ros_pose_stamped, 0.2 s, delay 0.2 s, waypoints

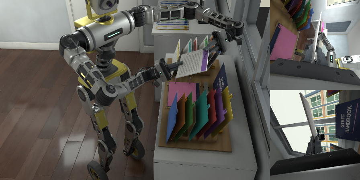R 407 177 1089, 71 58 40, 34 22 -91, 3. L 473 291 1142, -16 -94 -29, -34 -22 91, 17. Base. Camera 1175 -778 1894, -60 51 -62, 67 74 -5
right_pose: {position: {x: 0.4074, y: 0.1771, z: 1.0888}, orientation: {x: -0.500, y: 0.222, z: -0.372, w: 0.750}}
right_gripper: {position: 0.0027}
left_pose: {position: {x: 0.4729, y: 0.2908, z: 1.1424}, orientation: {x: 0.781, y: -0.188, z: 0.040, w: 0.594}}
left_gripper: {position: 0.0171}
base: {forward: 0.0000, left: 0.0000, turn_left: 0.000}

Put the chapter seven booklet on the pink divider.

right_pose: {position: {x: 0.3939, y: 0.1623, z: 1.0588}, orientation: {x: -0.505, y: 0.219, z: -0.369, w: 0.749}}
right_gripper: {position: 0.0000}
left_pose: {position: {x: 0.4643, y: 0.3258, z: 1.1524}, orientation: {x: 0.783, y: -0.189, z: 0.041, w: 0.592}}
